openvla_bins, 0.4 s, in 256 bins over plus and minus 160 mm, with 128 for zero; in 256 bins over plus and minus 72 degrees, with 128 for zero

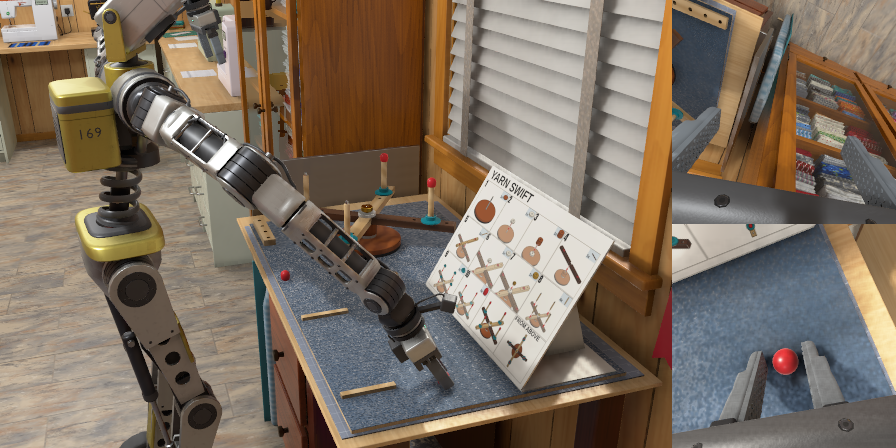R 189 267 1303, 54 74 40, 15 38 -91, 33. L -326 -452 1981, 26 84 47, -43 -34 84, 110. Base. Camera 778, -2 -92 -39

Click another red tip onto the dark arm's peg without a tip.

128 124 127 128 128 128 0 128 128 128 128 128 128 255 128 128 128
